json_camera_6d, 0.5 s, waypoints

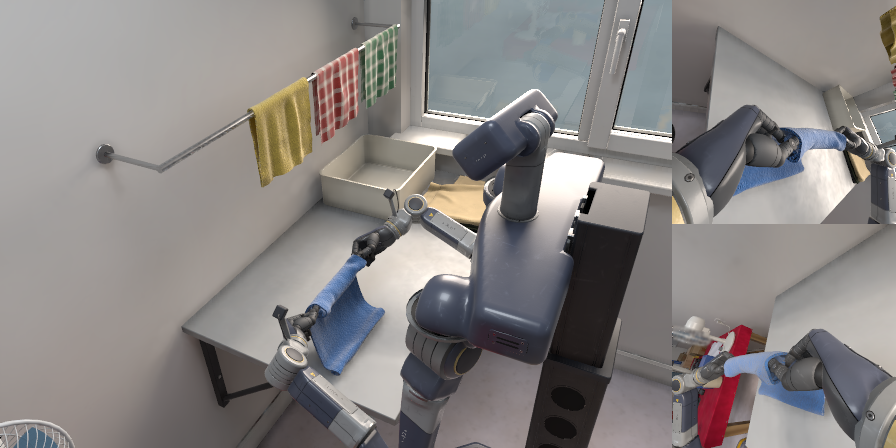R 63 109 1439, -30 70 -65, -83 14 54, 0, tips 36 50 118, 17 51 124, 7 45 63, -10 43 56, -22 42 51. L -44 219 1290, 67 -27 69, 71 -2 -70, 0, tips 33 -48 120, 16 -53 125, 7 -45 63, -10 -43 56, -22 -42 51. Base. Camera 1808, -7 -83 -56
{"right": {"position": [0.063, 0.109, 1.439], "rotation": [-0.469, -0.696, -0.543, -0.832, 0.143, 0.536], "gripper": 0.000, "thumb": [0.036, 0.050, 0.118], "index": [0.017, 0.051, 0.124], "middle": [0.007, 0.045, 0.063], "ring": [-0.010, 0.043, 0.056], "little": [-0.022, 0.042, 0.051]}, "left": {"position": [-0.044, 0.219, 1.290], "rotation": [-0.202, -0.963, -0.178, 0.710, -0.019, -0.704], "gripper": 0.000, "thumb": [0.033, -0.048, 0.120], "index": [0.016, -0.053, 0.125], "middle": [0.007, -0.045, 0.063], "ring": [-0.010, -0.043, 0.056], "little": [-0.022, -0.042, 0.051]}, "base": [0.000, 0.000, 0.000]}

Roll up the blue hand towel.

{"right": {"position": [0.021, 0.146, 1.497], "rotation": [-0.522, -0.558, -0.645, -0.812, 0.093, 0.577], "gripper": 0.000, "thumb": [0.021, 0.070, 0.107], "index": [0.023, 0.022, 0.106], "middle": [0.007, 0.045, 0.063], "ring": [-0.011, 0.044, 0.055], "little": [-0.021, 0.041, 0.051]}, "left": {"position": [-0.087, 0.256, 1.348], "rotation": [-0.088, -0.995, -0.048, 0.754, -0.035, -0.656], "gripper": 0.000, "thumb": [0.021, -0.072, 0.107], "index": [0.023, -0.021, 0.105], "middle": [0.007, -0.044, 0.063], "ring": [-0.010, -0.043, 0.056], "little": [-0.021, -0.041, 0.051]}, "base": [0.000, 0.000, 0.000]}
